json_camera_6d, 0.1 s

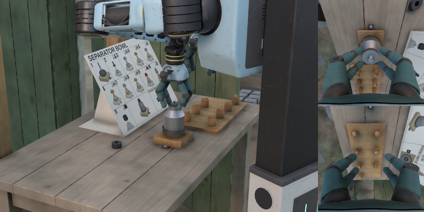R 150 -129 1753, 0 94 33, -89 -15 43, 60, tips 19 -38 131, 19 38 131, -19 38 131, -19 -38 131. L 49 -9 1589, 0 94 33, -89 -16 43, 37, tips 19 27 131, 19 -26 131, -19 -26 131, -19 26 131. Base. Camera 640, 0 -94 -33
{"right": {"position": [0.150, -0.129, 1.753], "rotation": [-0.458, 0.294, -0.839, -0.889, -0.149, 0.433], "gripper": 0.060, "thumb": [0.019, -0.038, 0.131], "index": [0.019, 0.038, 0.131], "middle": [-0.019, 0.038, 0.131], "ring": [-0.019, -0.038, 0.131]}, "left": {"position": [0.049, -0.009, 1.589], "rotation": [-0.461, 0.295, -0.837, -0.887, -0.156, 0.434], "gripper": 0.037, "thumb": [0.019, 0.027, 0.131], "index": [0.019, -0.026, 0.131], "middle": [-0.019, -0.026, 0.131], "ring": [-0.019, 0.026, 0.131]}, "base": [0.000, 0.000, 0.000]}

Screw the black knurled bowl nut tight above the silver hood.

{"right": {"position": [0.150, -0.129, 1.752], "rotation": [-0.458, 0.296, -0.838, -0.889, -0.148, 0.434], "gripper": 0.061, "thumb": [0.019, -0.039, 0.131], "index": [0.019, 0.039, 0.131], "middle": [-0.019, 0.038, 0.131], "ring": [-0.019, -0.038, 0.131]}, "left": {"position": [0.046, -0.036, 1.578], "rotation": [-0.461, 0.295, -0.837, -0.887, -0.155, 0.434], "gripper": 0.050, "thumb": [0.019, 0.033, 0.131], "index": [0.019, -0.033, 0.131], "middle": [-0.019, -0.033, 0.131], "ring": [-0.019, 0.033, 0.131]}, "base": [0.000, 0.000, 0.000]}
